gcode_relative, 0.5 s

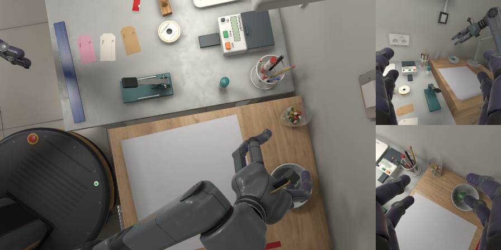R 602 -568 267, 63 -12 -77, -21 -98 -2, 97, tips 22 -58 176, 22 58 176, -22 58 176, -22 -58 176. L 551 4 332, 38 -92 -7, -90 -39 18, 151, tips 22 88 176, 22 -88 176, -22 -88 176, -22 88 176. Camera 502 -396 1064, 7 4 -100, 57 -82 1

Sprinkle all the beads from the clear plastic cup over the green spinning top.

T1 G91 G1 X55.7 Y18.1 Z-89.7 A-2.5 B-8.2 C-8.5 S97.2
